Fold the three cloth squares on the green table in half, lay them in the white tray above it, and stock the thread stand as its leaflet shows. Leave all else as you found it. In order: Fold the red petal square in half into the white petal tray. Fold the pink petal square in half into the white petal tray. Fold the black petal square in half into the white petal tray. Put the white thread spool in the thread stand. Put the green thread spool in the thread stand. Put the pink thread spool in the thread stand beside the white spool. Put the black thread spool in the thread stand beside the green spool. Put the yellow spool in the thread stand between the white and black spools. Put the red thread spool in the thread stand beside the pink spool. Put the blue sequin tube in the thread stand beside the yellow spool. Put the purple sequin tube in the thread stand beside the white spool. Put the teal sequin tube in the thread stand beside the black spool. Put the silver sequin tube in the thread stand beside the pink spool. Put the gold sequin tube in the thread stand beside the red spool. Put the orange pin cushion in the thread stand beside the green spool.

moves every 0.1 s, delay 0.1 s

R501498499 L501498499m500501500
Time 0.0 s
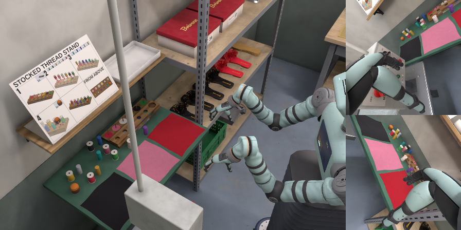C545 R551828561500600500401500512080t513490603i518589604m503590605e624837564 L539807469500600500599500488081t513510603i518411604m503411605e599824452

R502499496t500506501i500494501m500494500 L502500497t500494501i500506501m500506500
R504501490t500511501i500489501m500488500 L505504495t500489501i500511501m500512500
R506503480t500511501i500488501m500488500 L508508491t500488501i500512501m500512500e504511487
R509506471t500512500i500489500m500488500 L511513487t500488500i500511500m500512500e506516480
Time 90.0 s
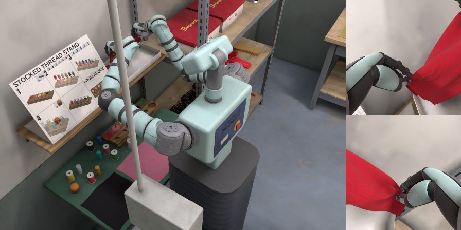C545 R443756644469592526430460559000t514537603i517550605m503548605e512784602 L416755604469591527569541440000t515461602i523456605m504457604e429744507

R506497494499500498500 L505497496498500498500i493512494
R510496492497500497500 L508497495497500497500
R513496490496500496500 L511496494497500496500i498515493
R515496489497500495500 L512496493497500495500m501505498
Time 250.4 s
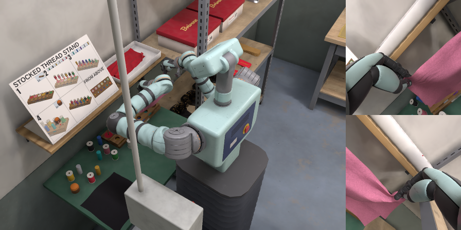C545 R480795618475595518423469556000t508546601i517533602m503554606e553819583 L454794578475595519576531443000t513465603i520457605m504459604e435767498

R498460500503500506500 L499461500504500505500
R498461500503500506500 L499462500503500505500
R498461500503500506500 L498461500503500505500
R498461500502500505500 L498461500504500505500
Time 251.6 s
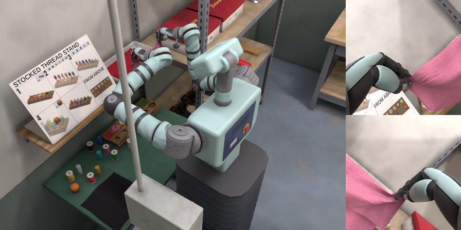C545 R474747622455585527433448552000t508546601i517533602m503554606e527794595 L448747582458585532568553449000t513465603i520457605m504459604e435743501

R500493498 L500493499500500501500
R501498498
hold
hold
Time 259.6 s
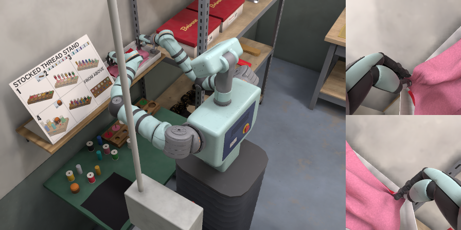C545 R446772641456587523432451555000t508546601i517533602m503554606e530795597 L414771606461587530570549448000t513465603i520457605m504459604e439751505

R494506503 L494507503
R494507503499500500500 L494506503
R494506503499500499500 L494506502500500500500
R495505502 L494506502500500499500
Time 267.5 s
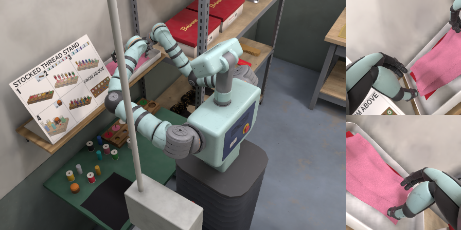C545 R449774632484598505421484559053t512506604i518573606m503572605e522787596 L429759592484598513578521441040t513487605i518435605m503434606e437741502

hold
hold
hold
hold
R500499499500500499500
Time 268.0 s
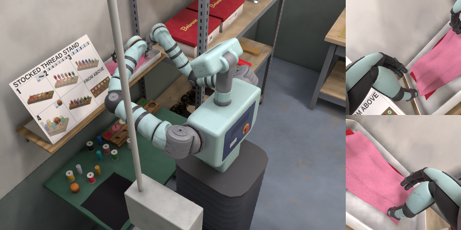C545 R449775632484599505420484559053t512506604i518573606m503572605e522787596 L429759592484598513578521441040t513487605i518435605m503434606e437741502

R500501500
R500504501499500498500
R501506502499500496500
R500507502499500496500
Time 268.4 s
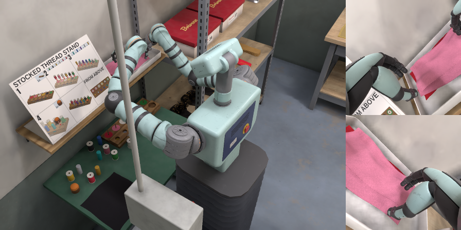C545 R449776633487599504420487559053t512506604i518573606m503572605e522787596 L429759592484598513578521441040t513487605i518435605m503434606e437741502

R500506502499500497500
R500505501
R501504499
R501503499500500500500
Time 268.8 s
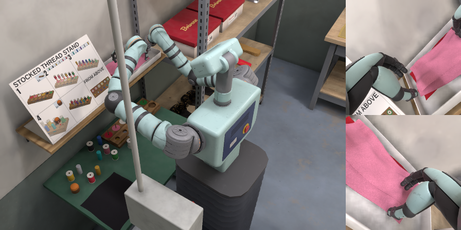C545 R449780634491600503420491559053t512506604i518573606m503572605e521786596 L429759592484598513578521441040t513487605i518435605m503434606e437741502

R501502499
R501501499
R501501498
hold
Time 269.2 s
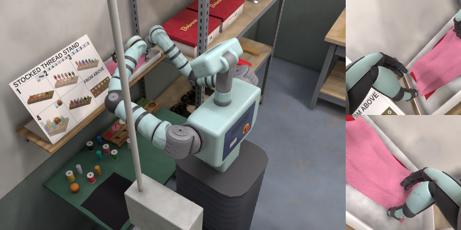C545 R449781634491600503420491559053t512506604i518573606m503572605e522787596 L429759592484598513578521441040t513487605i518435605m503434606e437741502

hold
Rt501499500
hold
R501499499500500500500
hold
R501500499500500499500t501502500i500498500m500497500
R501500498t500505500m500498500
R502500497t500514499i500492499m500496499
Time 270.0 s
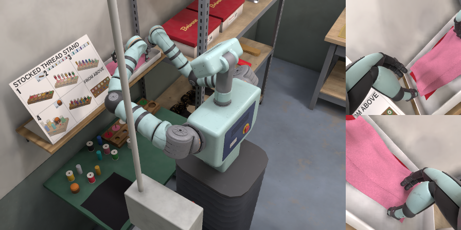C545 R449782634492600502419492559052t513507604i518572606m503572605e522787596 L429759592484598513578521441040t513487605i518435605m503434606e437741502

R502500497500500501500t501523497i500487499m500493499
R502500498t502523496i500486498m500491499
R502499498501500501500t502518496i500487498m500490499
R503498497501500502500t501512497i500490498m500490499
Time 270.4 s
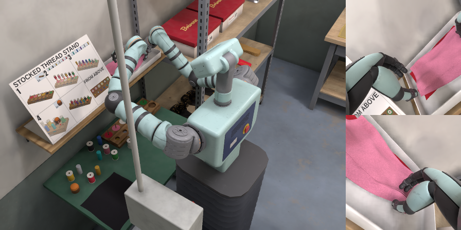C545 R449782633492600502419492559023t514526602i518560604m503565605e522788596 L429759592484598513578521441040t513487605i518435605m503434606e437741502

R503498497t500505499
R503498498t499499501i500498500
Rt499495502i500501501
R501499498501500500500t499494503i500502502m500499501
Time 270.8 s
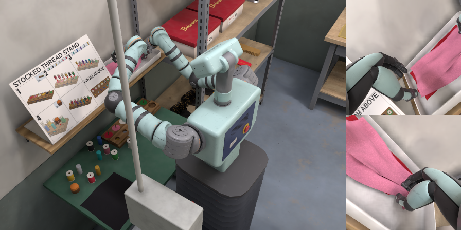C545 R450782633490599503420490559005t514535600i518551603m503556604e523789596 L429759592484598513578521441040t513487605i518435605m503434606e437741502

Rt499494502i500503501
Rt499496502i500502501
R501498499
hold
Rt500499500
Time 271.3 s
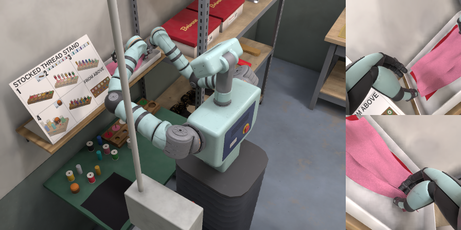C545 R450782633490599504420490559014t513528604i518555605m503555604e523790596 L429759592484598513578521441040t513487605i518435605m503434606e437741502

R502497498499500499500t500496500i500502500m500502500
R502495498t500494501i500503501m500503501
R503494497t500488501i500509500m500508501
R504493496t500493501i500504500m500504501
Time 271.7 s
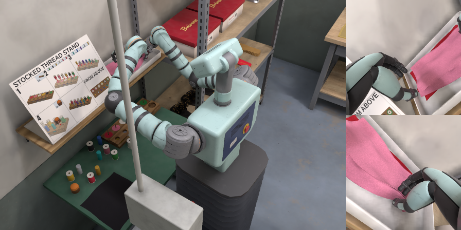C545 R451781633491600503420491559020t513524604i518557605m503557605e523789596 L429759592484598513578521441040t513487605i518435605m503434606e437741502

R505493496t500491500i500507500m500507500
R505492496t500498500i500501500m500501500
R505490496t500493500i500506500m500506500
R504488496501500502500t500498500i500502500m500502500
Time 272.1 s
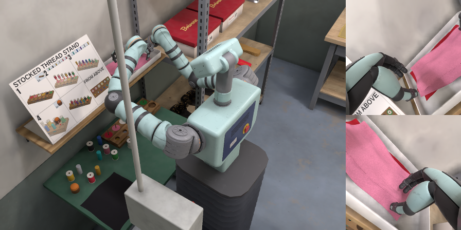C545 R452778631491600503420491559034t513516604i518563605m503563605e522789595 L429759592484598513578521441040t513487605i518435605m503434606e437741502

R503485495502500503500t500493500i500507500m500507500
R503482494503500504500t500498500i500502500m500502500
R503480494503500505500t500493500i500506500m500506500
R504480494504501505500
